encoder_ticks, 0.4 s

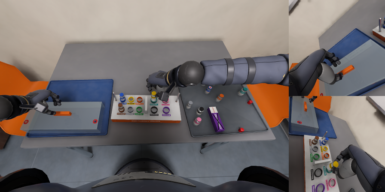R joints 84 43 -103 123 50 -48 47, 442 -46 887, 1 2 -100, 66 75 2, 5, tips 15 33 124, 16 61 125, 7 45 63, -10 42 56, -22 42 51. L joints 24 99 -57 132 34 -38 67, 386 379 865, 0 0 -100, -100 0 0, 26, tips 15 -26 124, 24 -67 125, 7 -67 126, -10 -40 66, -21 -39 60. Torso joints 679. Base. Head -1 58. Camera 119 0 1376, 53 -1 -85, -1 -100 0
3005,2536,872,3453,2612,1501,2579,5,15,33,124,16,61,125,7,45,63,-10,42,56,-22,42,51,2323,3177,1402,3555,2433,1617,2815,26,15,-26,124,24,-67,125,7,-67,126,-10,-40,66,-21,-39,60,679,0,0,2048,2042,2705

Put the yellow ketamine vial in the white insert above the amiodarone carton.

2966,2348,883,3305,2567,1488,2642,0,17,43,121,17,50,122,7,45,63,-10,42,56,-21,41,51,2324,3178,1402,3555,2435,1618,2814,26,15,-26,125,24,-67,125,7,-67,126,-10,-40,66,-21,-39,60,678,0,0,2048,2041,2705
